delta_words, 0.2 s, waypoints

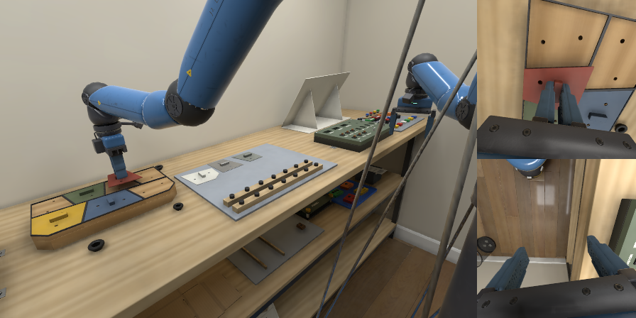R 592 275 834, 0 100 0, -79 0 62, 94. L -371 287 651, 0 100 0, 63 0 -78, 12. Base. Camera 364, -2 38 93, 100 6 0

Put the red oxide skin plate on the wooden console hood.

R right 0 L left 9 down 3 near 5 tipaway 0 close 12 B500500500
